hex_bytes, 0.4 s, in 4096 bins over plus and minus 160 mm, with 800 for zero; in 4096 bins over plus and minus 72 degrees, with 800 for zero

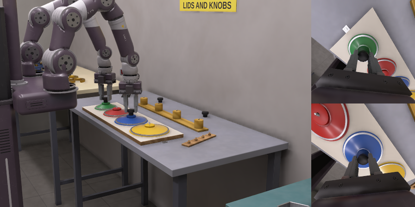R -109 444 1723, 0 100 0, 100 0 -5, 31. L -248 445 1964, -1 100 0, 94 1 -35, 31. Base. Camera 512, 0 24 97, 100 1 0

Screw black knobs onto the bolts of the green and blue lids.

7FD8028037FD7FE6A68CA7FD8027F87EF8007818C9800800800
